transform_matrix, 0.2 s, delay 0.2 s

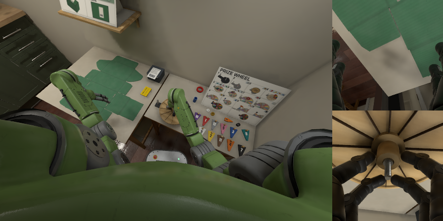R 477 -29 61, 26 -2 -96, 4 100 -1, 35, tips 19 -24 147, 18 26 147, -18 12 142, -18 -11 143. L 399 485 146, 0 0 -100, 64 -77 0, 126, tips 18 74 147, 18 -74 147, -18 -74 147, -18 74 147. Base. Camera 94 6 789, 43 3 -90, 8 -100 0
right matrix: -0.964 0.035 0.264 0.477 0.031 0.999 -0.020 -0.029 -0.265 -0.011 -0.964 0.061; gripper: 0.035; thumb: 0.019 -0.024 0.147; index: 0.018 0.026 0.147; middle: -0.018 0.012 0.142; ring: -0.018 -0.011 0.143
left matrix: 0.767 0.642 0.001 0.399 0.642 -0.767 -0.001 0.485 0.000 0.001 -1.000 0.146; gripper: 0.126; thumb: 0.018 0.074 0.147; index: 0.018 -0.074 0.147; middle: -0.018 -0.074 0.147; ring: -0.018 0.074 0.147
base: 0.000 0.000 0.000

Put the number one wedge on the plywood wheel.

right matrix: -0.964 0.035 0.264 0.477 0.031 0.999 -0.020 -0.029 -0.265 -0.011 -0.964 0.063; gripper: 0.037; thumb: 0.019 -0.025 0.147; index: 0.018 0.027 0.146; middle: -0.018 0.022 0.147; ring: -0.018 -0.022 0.147
left matrix: 0.766 0.642 0.001 0.399 0.642 -0.766 0.000 0.486 0.001 0.001 -1.000 0.146
